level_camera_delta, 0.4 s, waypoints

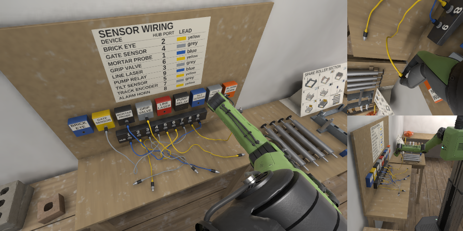R 333 579 584, 94 24 25, -33 83 45, 3, tips 16 34 124, 17 59 126, 7 45 63, -10 43 55. Base. Head -34 46. Camera 1625, 0 72 70, 100 0 0

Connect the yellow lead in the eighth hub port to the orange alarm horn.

R496483533483457476497t503518494i502482493m500500500r500500500 B500500500
